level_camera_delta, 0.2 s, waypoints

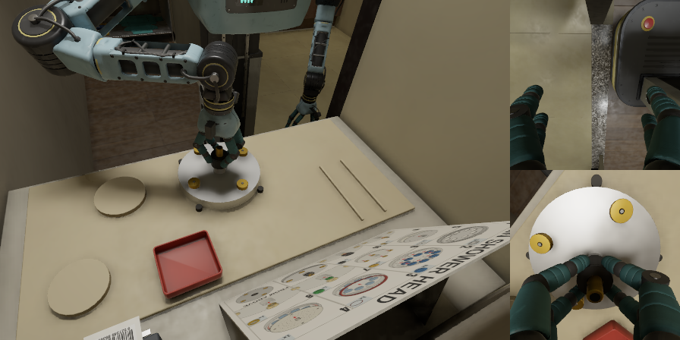R -44 472 483, 0 100 0, 95 0 -32, 12, tips 21 -13 129, 19 15 130, -19 18 130, -19 -17 130. L 274 781 1021, 0 100 0, -91 0 -41, 112, tips 19 66 131, 19 -66 131, -19 -66 131, -19 66 131. Base. Camera 1358, 6 73 68, 100 -8 0

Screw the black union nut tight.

R499499500500507500489t498509496i500482491m500478490r500520491 L500500500500500500500 B500500500
